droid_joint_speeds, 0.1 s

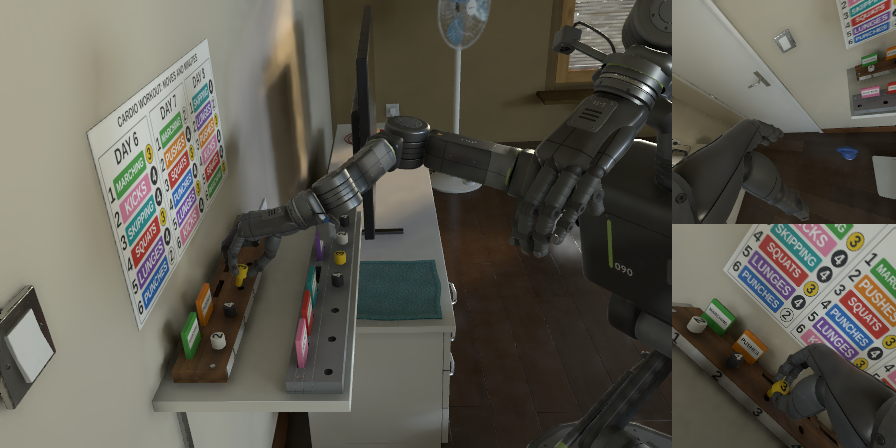R joints 124 59 -104 94 -141 65 -110, 689 -417 926, 38 -25 -89, 82 -35 45, 13, tips 15 33 124, 24 60 125, 5 62 125, -10 42 56, -22 42 51. L joints 154 27 -88 79 99 -99 53, 509 112 1179, 0 0 -100, -100 0 0, 96, tips 15 12 123, 21 -106 124, 4 -106 125, -13 -107 122, -28 -104 102. Torso joints 126. Base. Camera 1011 503 1501, -44 -77 -46, -85 52 -7

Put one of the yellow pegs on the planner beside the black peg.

[0.00, -0.01, -0.04, 0.02, -0.03, -0.02, -0.12, 1.00, 0.000, 0.000, 0.000, 0.000, 0.000, 0.000, 0.000, 0.000, 0.000, 0.000, 0.000, 0.000, 0.000, 0.000, 0.000, 0.00, 0.00, 0.00, 0.00, 0.00, 0.00, 0.00, 0.00, 0.000, 0.000, 0.000, 0.000, 0.000, 0.000, 0.000, 0.000, 0.000, 0.000, 0.000, 0.000, 0.000, 0.000, 0.000, 0.000, 0.000, 0.000, 0.00]
